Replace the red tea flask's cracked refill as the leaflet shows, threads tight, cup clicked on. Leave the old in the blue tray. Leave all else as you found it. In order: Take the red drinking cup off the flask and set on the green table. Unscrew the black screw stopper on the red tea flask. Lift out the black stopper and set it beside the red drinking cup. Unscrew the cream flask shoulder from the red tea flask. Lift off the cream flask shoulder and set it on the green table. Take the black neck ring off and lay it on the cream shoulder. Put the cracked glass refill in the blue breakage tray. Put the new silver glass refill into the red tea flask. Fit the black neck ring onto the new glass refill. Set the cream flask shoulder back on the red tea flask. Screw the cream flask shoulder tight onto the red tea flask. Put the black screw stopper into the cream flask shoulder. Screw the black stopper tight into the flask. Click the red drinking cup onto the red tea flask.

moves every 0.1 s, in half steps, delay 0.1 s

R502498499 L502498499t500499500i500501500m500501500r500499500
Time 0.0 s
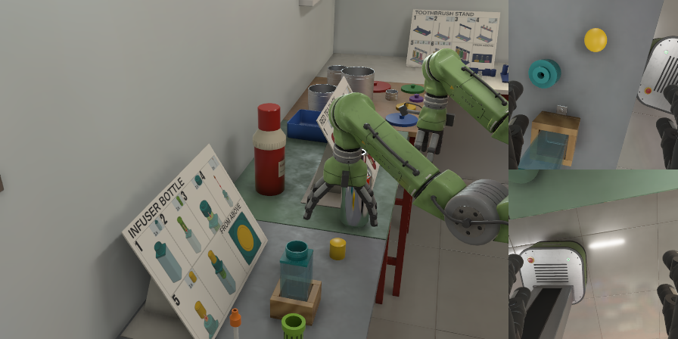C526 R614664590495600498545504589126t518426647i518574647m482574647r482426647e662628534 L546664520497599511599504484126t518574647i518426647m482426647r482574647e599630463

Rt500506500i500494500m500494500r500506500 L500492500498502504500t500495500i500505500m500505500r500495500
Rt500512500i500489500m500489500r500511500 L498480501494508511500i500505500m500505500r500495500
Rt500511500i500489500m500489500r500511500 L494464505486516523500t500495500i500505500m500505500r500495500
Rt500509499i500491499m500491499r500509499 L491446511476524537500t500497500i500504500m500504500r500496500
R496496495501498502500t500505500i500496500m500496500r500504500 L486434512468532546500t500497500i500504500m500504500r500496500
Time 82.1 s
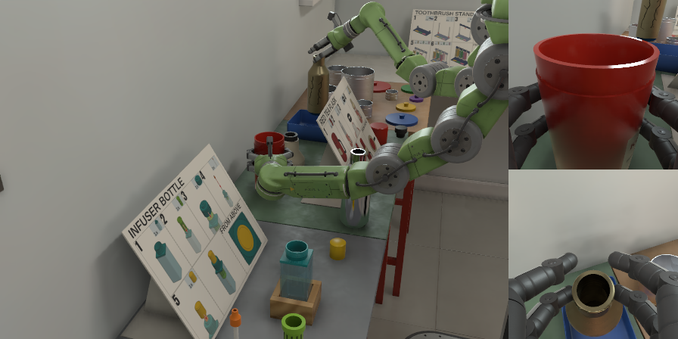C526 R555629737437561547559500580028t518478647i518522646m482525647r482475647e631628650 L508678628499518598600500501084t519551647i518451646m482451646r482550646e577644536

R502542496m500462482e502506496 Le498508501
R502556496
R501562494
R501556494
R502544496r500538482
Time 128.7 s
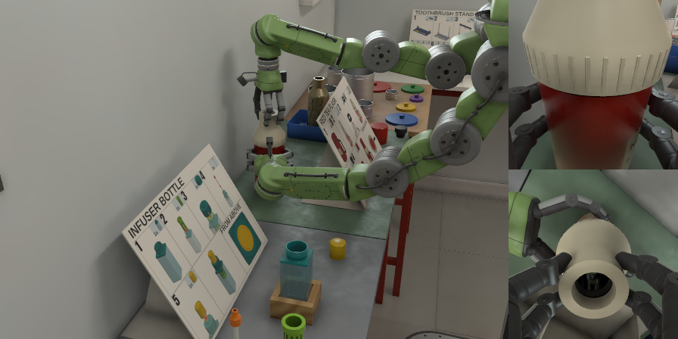C526 R509648630500600500466500594038t519474645i518528646m482528646r482473646e585597618 L508678628499518598600500501084t518551647i518451646m482451646r482550646e577646535

Rt500499500i500501500m500501500r500499500
Rt500499500i500501500m500501500r500499500
Rt500499499i500501500m500501500r500499500
R504496499498496501500t500499500i500501500m500501500r500499500
R504498499498476501500t500494500i500506500m500506500r500494500e496506501
R504498499500452500500t499493500i500506500m500506500r500494500
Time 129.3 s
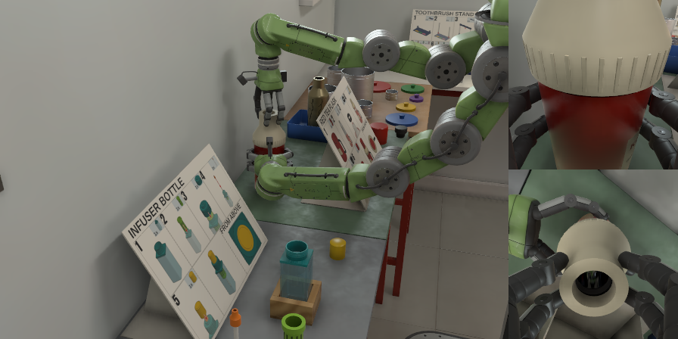C526 R509647630500600500468500595046t519470646i518532646m482532646r482470646e585597618 L508678628499518598600500501084t518551647i518451646m482451646r482550646e577646535

R502500499500422500500t499494500e490518503 Le496498501
R502498499500398500500t499498500i500502500m500502500
R504500499500386500500
R504500499500384500500
R503500500500384500500e488520501 Le496496501
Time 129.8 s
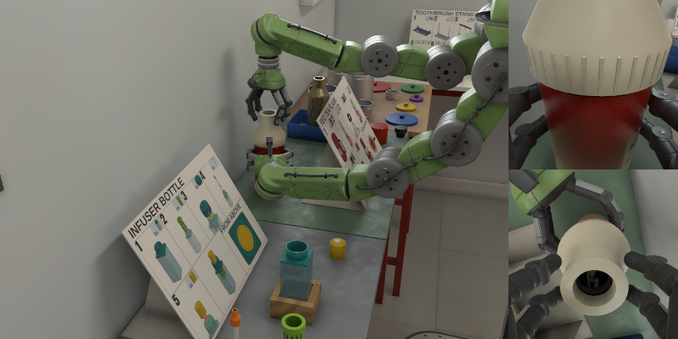C526 R509647630500600500412500548058t518463646i518537646m482537646r482464646e584601618 L508678628499518598600500501084t518551647i518451646m482451646r482550646e577646535

R502498499500384500500
R503500498500384500500
R503498498500384500500
R504498499500384500500
R503498500500384500500
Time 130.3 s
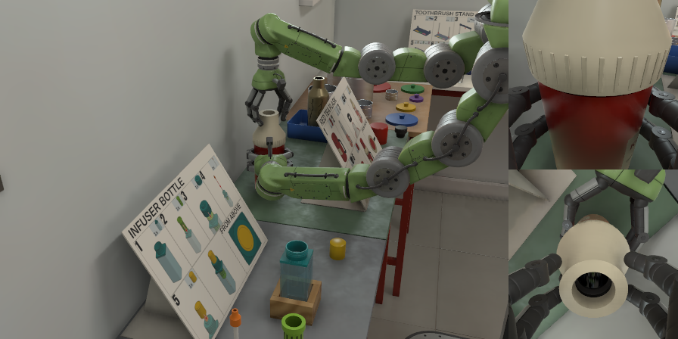C526 R509647630500600500416500446057t518463646i518537646m482537646r482464646e582606619 L508678628498518598600500502084t518551647i518451646m482451646r482550646e577646535

R503500500500384500500
R503498498500384500500
R504498499500384500500e499502498
R504498499500384500500
R503498500501384502500e500496500 Le494498502
